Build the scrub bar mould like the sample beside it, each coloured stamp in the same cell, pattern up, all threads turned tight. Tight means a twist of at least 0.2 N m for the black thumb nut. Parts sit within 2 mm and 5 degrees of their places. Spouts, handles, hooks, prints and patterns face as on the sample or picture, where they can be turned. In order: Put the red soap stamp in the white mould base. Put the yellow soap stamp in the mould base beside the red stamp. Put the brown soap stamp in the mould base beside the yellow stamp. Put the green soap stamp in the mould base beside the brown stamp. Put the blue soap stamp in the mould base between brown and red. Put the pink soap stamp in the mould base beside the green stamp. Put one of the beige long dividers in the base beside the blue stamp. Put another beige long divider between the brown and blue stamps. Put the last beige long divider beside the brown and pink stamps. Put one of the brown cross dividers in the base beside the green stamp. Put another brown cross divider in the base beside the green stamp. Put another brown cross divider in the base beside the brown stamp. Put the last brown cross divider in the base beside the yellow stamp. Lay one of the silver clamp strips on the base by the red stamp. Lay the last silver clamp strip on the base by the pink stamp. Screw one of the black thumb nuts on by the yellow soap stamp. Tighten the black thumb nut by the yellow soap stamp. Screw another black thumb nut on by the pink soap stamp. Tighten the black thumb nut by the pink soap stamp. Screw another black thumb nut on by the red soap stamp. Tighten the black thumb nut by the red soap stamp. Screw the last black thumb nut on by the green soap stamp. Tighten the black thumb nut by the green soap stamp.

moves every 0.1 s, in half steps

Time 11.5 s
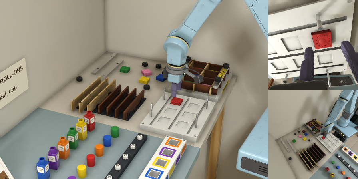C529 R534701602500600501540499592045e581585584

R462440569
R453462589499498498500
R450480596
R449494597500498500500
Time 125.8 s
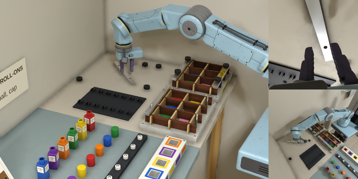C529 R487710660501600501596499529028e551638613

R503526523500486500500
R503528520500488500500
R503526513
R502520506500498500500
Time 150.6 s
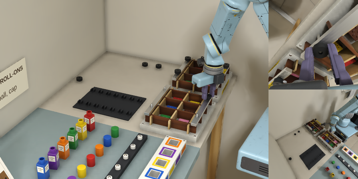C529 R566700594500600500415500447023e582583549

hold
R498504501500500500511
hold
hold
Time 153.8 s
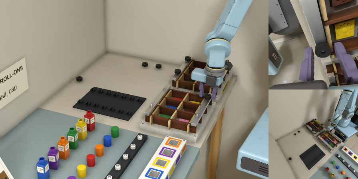C529 R567701592501600500407500537034e603576588

R502500516500384500500
R498500517500382500500
R494500515499382498500
R491500512499382498500
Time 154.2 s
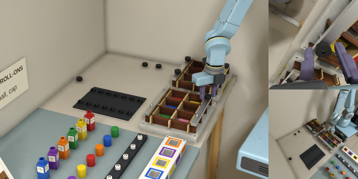C529 R567700595501600500413501451034e606578596

R489500509500384500500
R488500504500394500466
R488500501500414500500
R493500500500446500500
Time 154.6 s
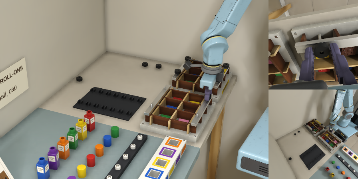C529 R564700596500600501471501404024e607580604

R500500500500476500500
hold
hold
hold
hold
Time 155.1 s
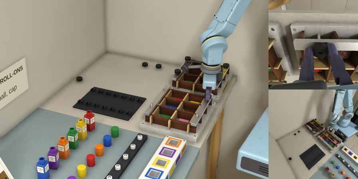C529 R564700596500600501482501402023e608581605

R504502499499528498500
R506504498497558500500
R508504497498586501500
R508504494500606500500
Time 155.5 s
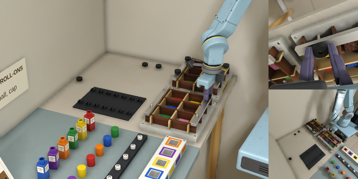C529 R565701595500600500439500420023e607579602

R508504491500616500500
R507504490500618500500
R504504489500618500500
R501504489500618500500
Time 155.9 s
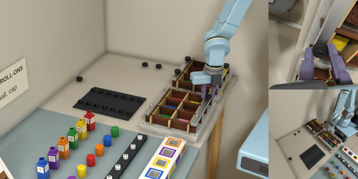C529 R566701593500600500400500495023e605577593

R499504488500620500500
R496504488500618500500
R494504489499618498500
R493504490499616498500
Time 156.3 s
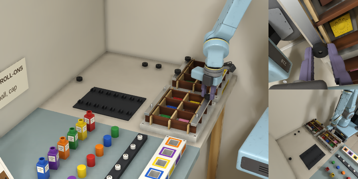C529 R566701591500600500431500572023e602576586

R490504493500618500500
R488504494500620500500
R488504497499620498500
R487504500499620498500
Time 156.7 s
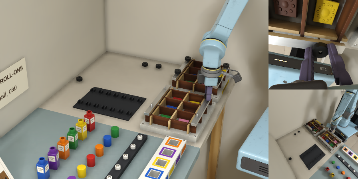C529 R563701590501600500511500599023e598576580

R488504501500616500500
R488504504498618501500
R490504507498620501500
R492504509500618500500
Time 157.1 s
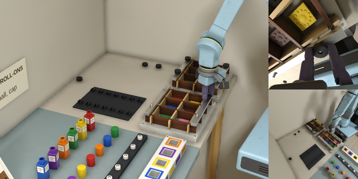C529 R561701591501600500582499557023e595577575

R495504509500620500500
R496504511500620500500
R499504511500618500500
R501504512500618500500
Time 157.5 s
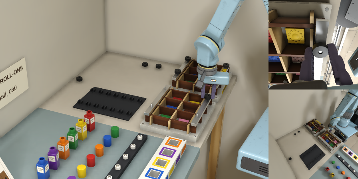C529 R561701594501600500597499474023e592578570

R505504509500618500500
R506504508500616500500
R505504506500596500500
R505504504500574500500
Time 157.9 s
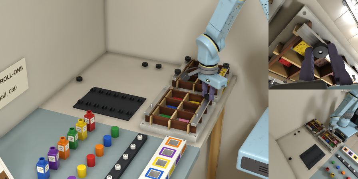C529 R562701596501600500554499416023e589579566

R501504502500544500500
R500504500
hold
hold
R500504500501506502511
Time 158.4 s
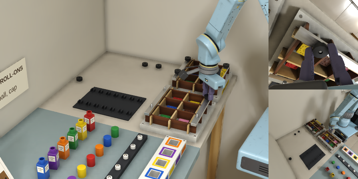C529 R562701596501600500543500410023e588579564

hold
hold
R499500498498502501500
R498490501
